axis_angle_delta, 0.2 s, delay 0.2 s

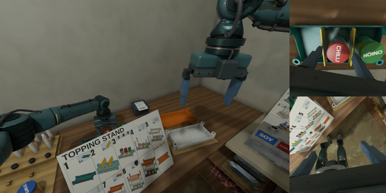R 383 -163 1264, 0 0 -100, 0 -100 0, 110. L 582 218 911, 0 1 -100, 35 -94 -1, 74. Base. Camera 120 1 1432, 86 1 -51, 1 -100 0

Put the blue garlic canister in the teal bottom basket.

right position: -0.1 0.0 0.0
left position: -4.9 4.5 3.6; rotation: 0.38 0.35 0.86 0.1; gripper: 8.5
base: 0.0 0.0 0.0
